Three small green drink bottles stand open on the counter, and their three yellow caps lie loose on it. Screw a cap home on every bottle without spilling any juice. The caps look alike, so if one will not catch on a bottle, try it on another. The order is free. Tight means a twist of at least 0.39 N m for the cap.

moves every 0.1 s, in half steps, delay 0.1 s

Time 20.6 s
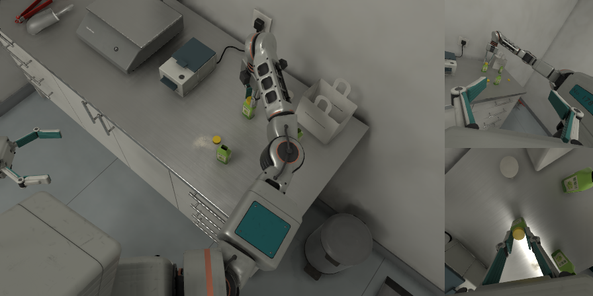C564 R539764434500600500543500410030e549708351 L402713355599507508510472404144e311773302

R500508500
R500500500
hold
hold
hold
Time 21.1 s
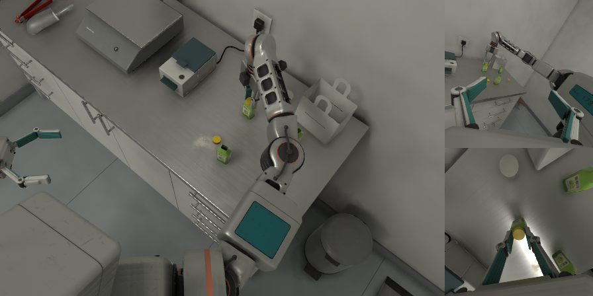C564 R539764434500600500543500410030e549708351 L402713355599507508510472404144e311773302

hold
hold
R500492500
R502484499
R508470494
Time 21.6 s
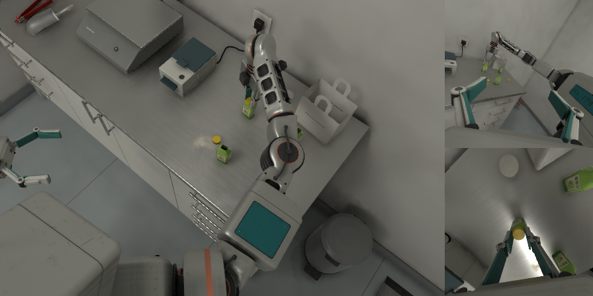C564 R539763434500600500543500410030e549708351 L403713355599507508510472404144e311773302

R520460487
R549460468
R577466450
R602478433
R618488424498500501500
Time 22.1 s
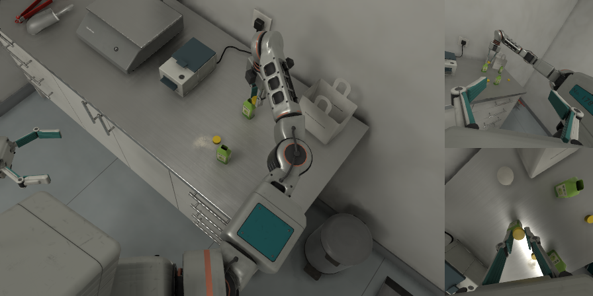C564 R547757429500600501543501410030e559704345 L402713355599507508510472404144e311773302

R624496419
R628502417
R625508416
R620512420
R598514434
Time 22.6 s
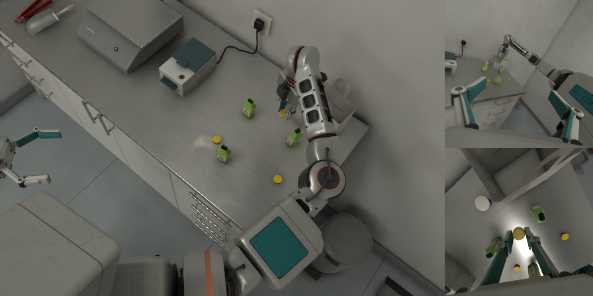C564 R572757414500600500543501410030e576705329 L402713355599507508510472404144e311773302

R574514452
R543510470
R522506486
R508502494499500498500
hold
